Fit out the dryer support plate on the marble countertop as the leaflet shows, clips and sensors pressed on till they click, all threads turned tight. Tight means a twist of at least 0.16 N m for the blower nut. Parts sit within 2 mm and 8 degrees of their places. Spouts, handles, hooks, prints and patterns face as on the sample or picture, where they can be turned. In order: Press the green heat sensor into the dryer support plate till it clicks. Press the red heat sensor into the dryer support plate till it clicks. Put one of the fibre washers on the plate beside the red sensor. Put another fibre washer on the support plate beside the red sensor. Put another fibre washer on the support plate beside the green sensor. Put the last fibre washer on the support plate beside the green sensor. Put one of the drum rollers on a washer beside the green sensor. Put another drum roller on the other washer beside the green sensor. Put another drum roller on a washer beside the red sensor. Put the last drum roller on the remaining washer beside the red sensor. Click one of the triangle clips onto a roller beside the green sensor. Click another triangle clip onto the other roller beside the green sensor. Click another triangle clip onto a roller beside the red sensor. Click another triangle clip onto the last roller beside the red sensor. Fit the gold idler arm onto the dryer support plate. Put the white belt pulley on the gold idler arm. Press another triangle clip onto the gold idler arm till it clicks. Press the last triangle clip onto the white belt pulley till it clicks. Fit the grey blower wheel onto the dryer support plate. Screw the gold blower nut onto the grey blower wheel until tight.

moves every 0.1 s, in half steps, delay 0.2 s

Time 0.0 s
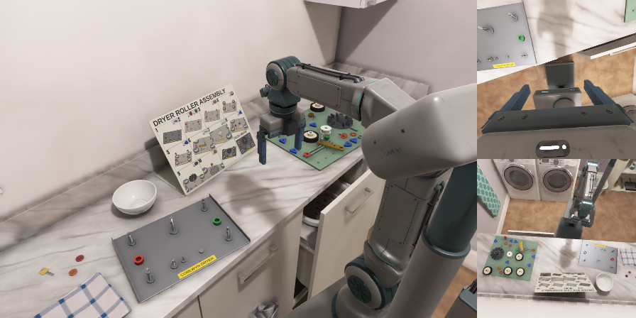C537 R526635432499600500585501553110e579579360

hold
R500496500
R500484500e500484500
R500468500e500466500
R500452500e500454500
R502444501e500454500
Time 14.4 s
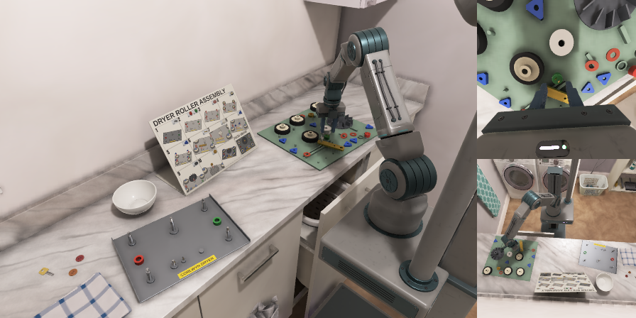C537 R591695556500600499600500504037e593580487

R502528501
R500520500
R500514500
hold
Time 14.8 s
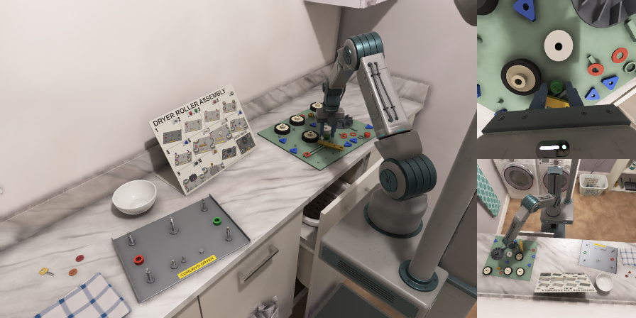C537 R592702557500600500600500499037e591584490

hold
hold
R500500500500500500463
R500500500
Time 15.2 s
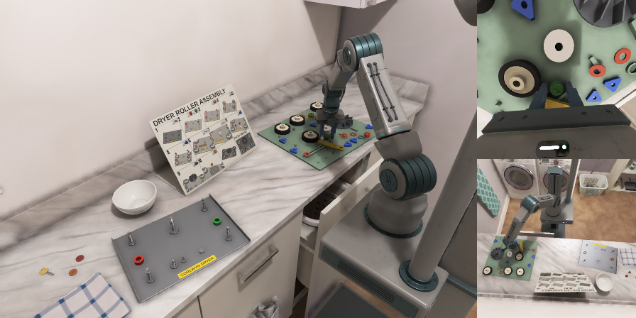C537 R591703558500600500600500499037e591585491

hold
hold
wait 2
R500476500
R497450497
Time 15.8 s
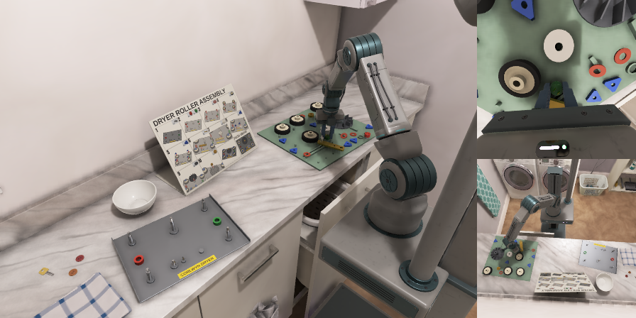C537 R591703558500600500600500499023e591585491

R489422486500498500500
R474416470500492500500
R449438448500484500500
R430472426500474500500
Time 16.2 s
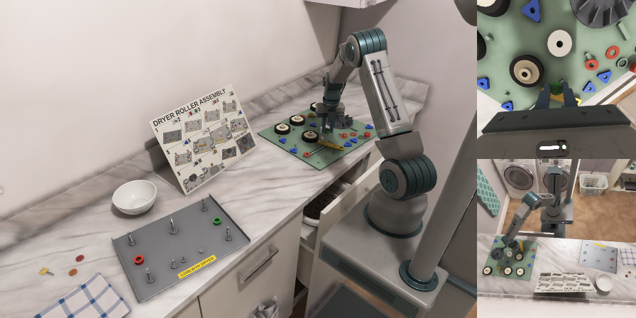C537 R591694557500600500600500500023e592581487

R418496414500470500500
R417500413499470502500
R417500413497472501500
R419500412498472499500
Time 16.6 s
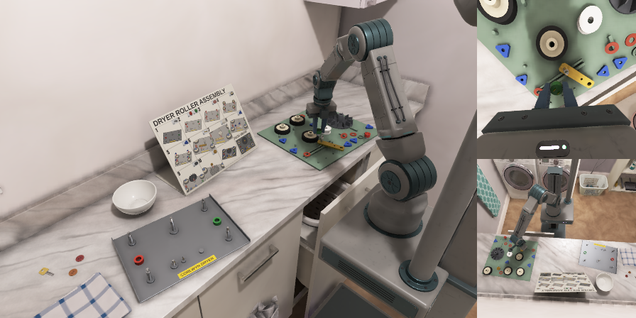C537 R576686541500600501598500518023e589572475

R419500412500470500500
R419500412500470500500
R418500414500472500500
R416500415500472500500
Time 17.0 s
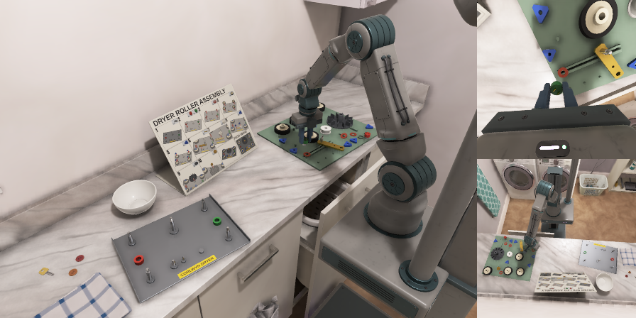C537 R559686523500600500593500538023e585567465

R417500413499472502500
R419500412497470501500
R418500414500470500500
R418498416500470500500
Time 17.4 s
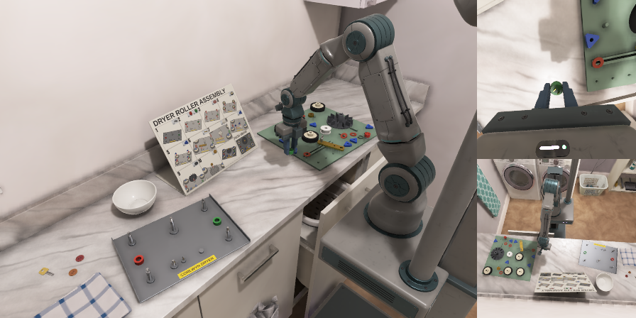C537 R542686505500600500583500555023e581565457

R417498413500472500500
R418500414499472502500
R418500414499472502500
R417500413500470500500
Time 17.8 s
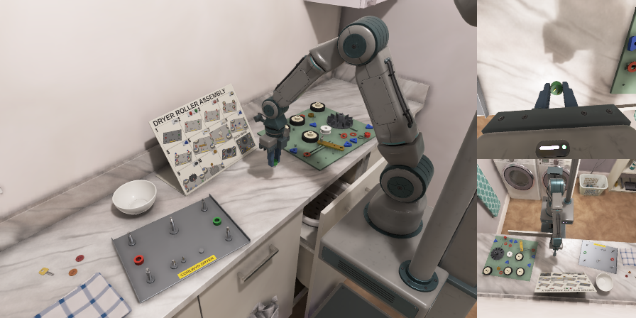C537 R525686488500600500570500571023e576564450

R418500414500470500500
R417500413500472500500
R418500414499472502500
R418500414500472500500
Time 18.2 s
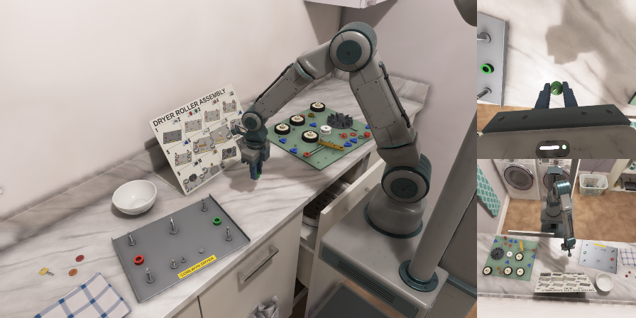C537 R508686470500600500554500584023e569566445

R418500414500470500500
R417500413500470500500
R418506414499470502500
R423512418499472502500
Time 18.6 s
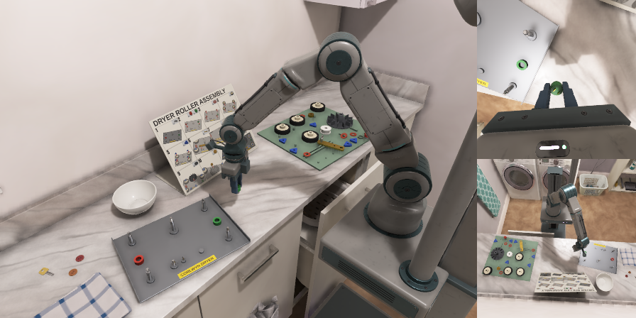C537 R492686452500600500535500594023e560570440

R445530442500480500500
R468542468500490500500
R489538491
R496522498
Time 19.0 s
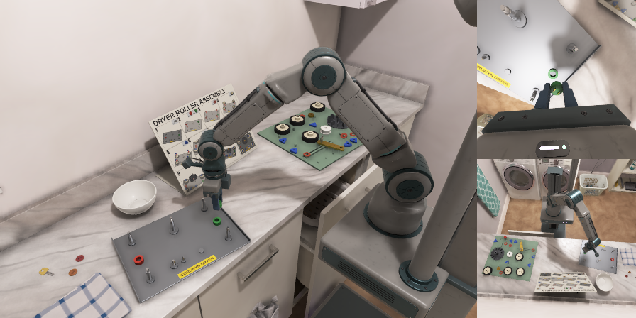C537 R478690437501600500519500598023e550577436

hold
hold
hold
R502500501
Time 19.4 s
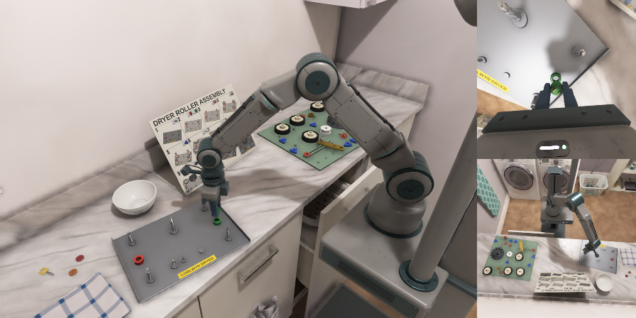C537 R477694437500600500519500598023e546580435

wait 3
R500510500
R502522501
R502526501
R500518500
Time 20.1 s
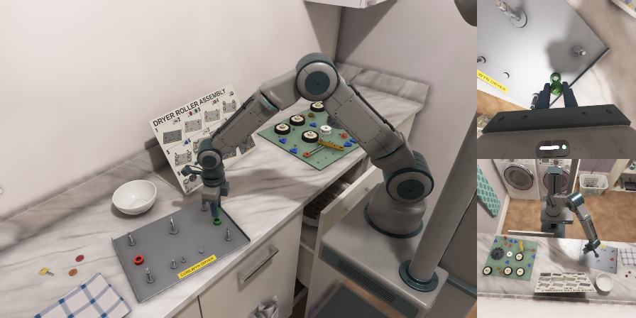C537 R477696437500600500519500598023e546581435

hold
R500502500
hold
hold
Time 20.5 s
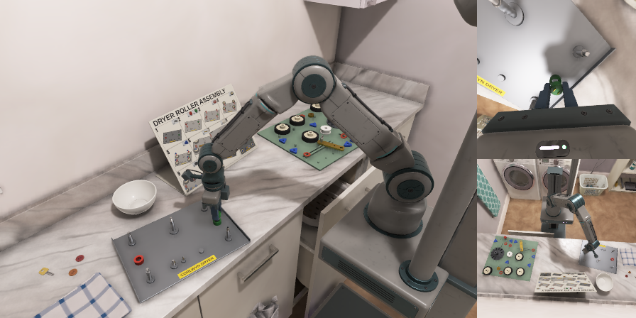C537 R477699437500600500519500598023e545582436

R500506500
R500514500
R500518500
R500518500
R500524500
R500530500
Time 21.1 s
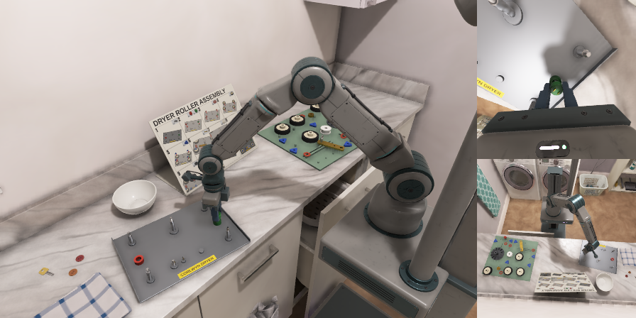C537 R477700437500600500519500598023e544583436

R500534500
R502536501
R502536501
hold
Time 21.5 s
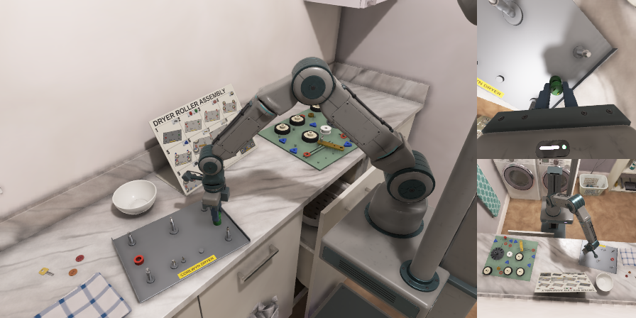C537 R477700437499600500519500598023e543583435

hold
R502518501
R502504501
R502500501
R502498501498500499510
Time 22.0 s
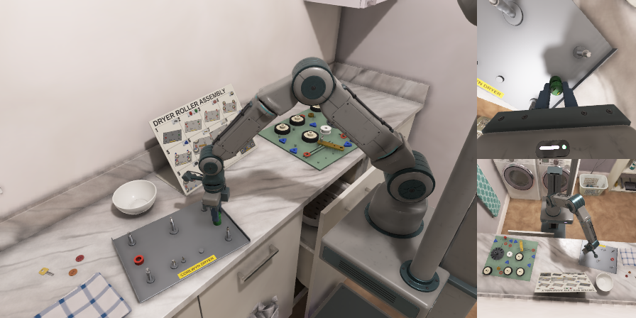C537 R477700437499600501519500598023e544583435

R502498501500500500508
hold
hold
R500498500
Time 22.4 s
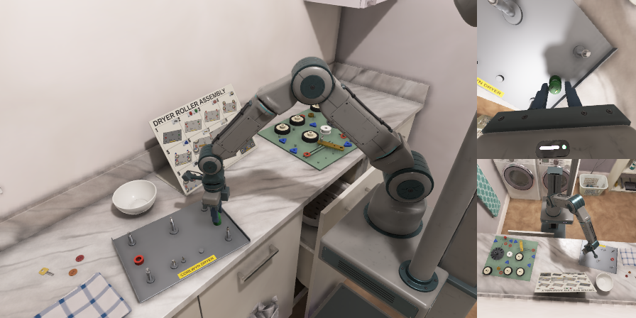C537 R477700437500600500519500598031e544583436

R500488500
R500476500
R500478500
hold
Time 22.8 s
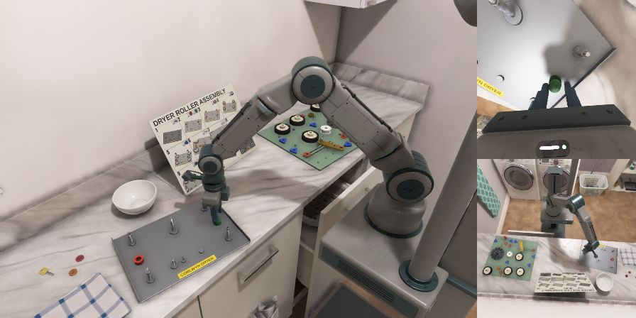C537 R477700437500600500519500598031e544582436

R500500500
R500502500500500500484
hold
hold
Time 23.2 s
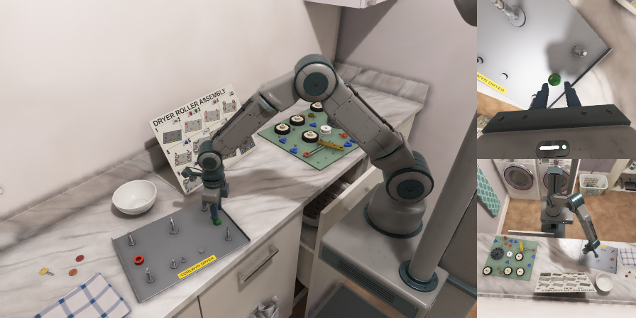C537 R477697437500600500519500598031e546581435

hold
hold
R502504501
R500510500
R500520500
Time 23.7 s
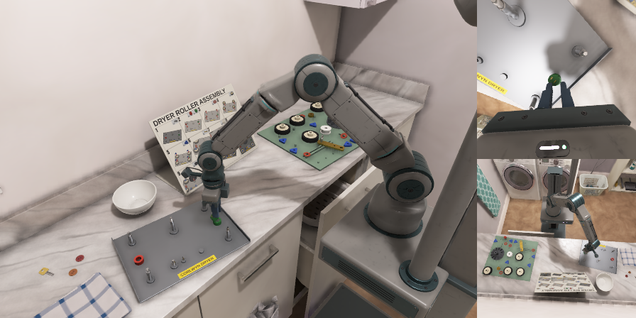C537 R477697437500600500519500598015e545581435

R500528500
R500538500
R500546500
R500550500
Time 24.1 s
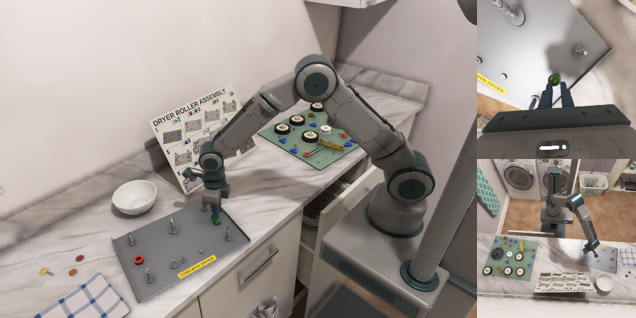C537 R478697437499600500519500598015e545582436

R500552500
hold
hold
R500528500
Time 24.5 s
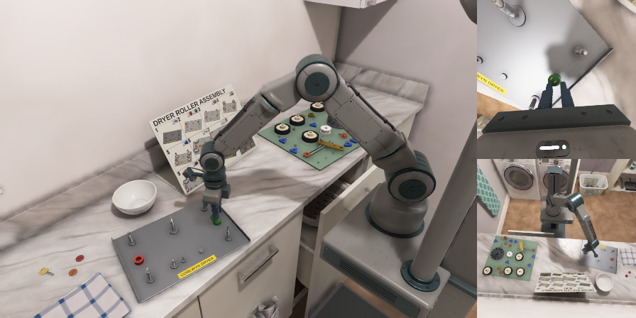C537 R478698437498600499519501598015e545582436

R500510500
R500504500
hold
hold
R500498500
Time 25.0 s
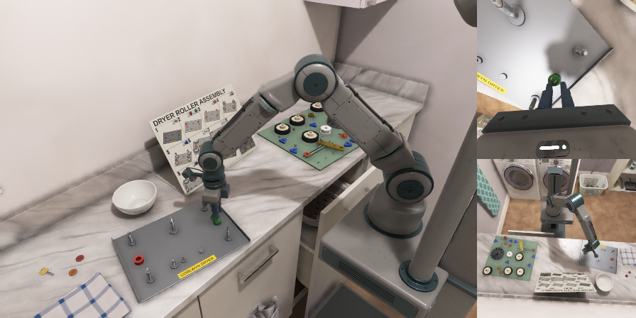C537 R478697437500600499519501598015e546582436

R500492500
hold
R500494500500500500523
hold
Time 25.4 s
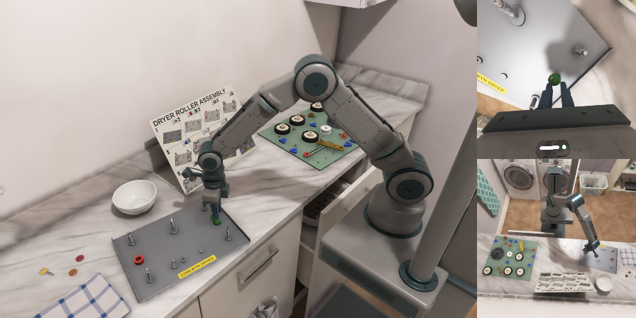C537 R477697437500600500519500598015e546581435

hold
hold
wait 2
R500504500500500487500
R498506499500500471500
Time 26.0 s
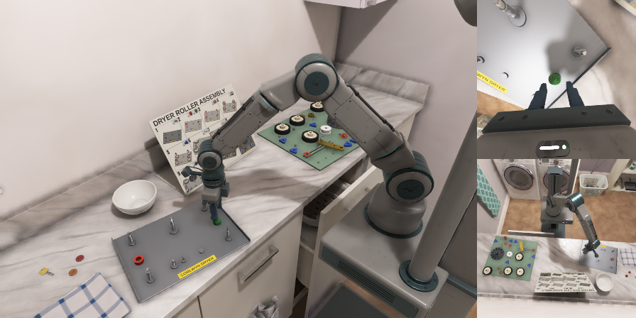C537 R477696437500600500519500598038e546581435

R494512499501500463500
R494514499502500461497
R495514497501500459500
R494516499500500461500
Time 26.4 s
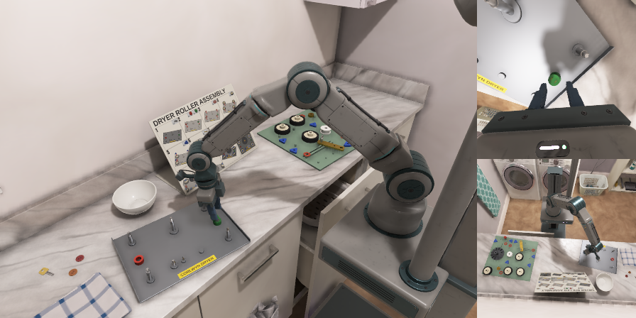C537 R477697437516599500519497598038e540587435

R494516499501500465500
R496512498502500472500
R500506500
hold
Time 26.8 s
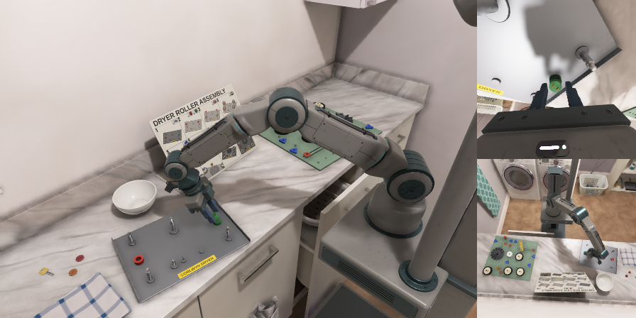C537 R476700437539592500517492598035e529604434

R502500501500500500500
R500500500500500500465
hold
R500500500
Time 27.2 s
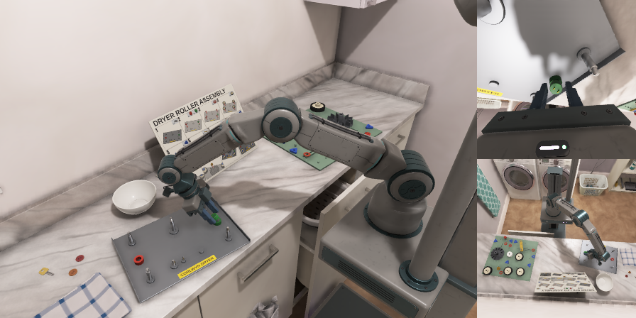C537 R476701436547588501516490598035e526608434

hold
hold
hold
R502500501499500511500
R504500502500500524500
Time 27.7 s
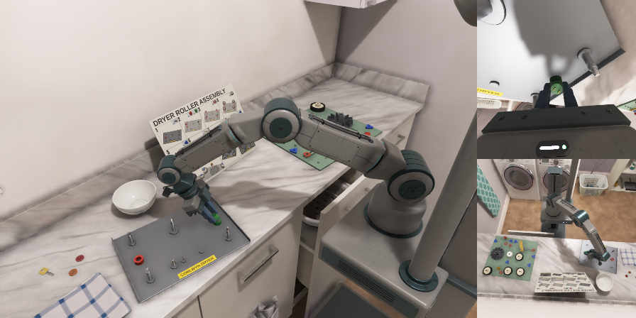C537 R476701436548588501516490598023e526609434

R504500502499500535500
R506498501499500537500
R506498501499500537500
R506498501499500537500
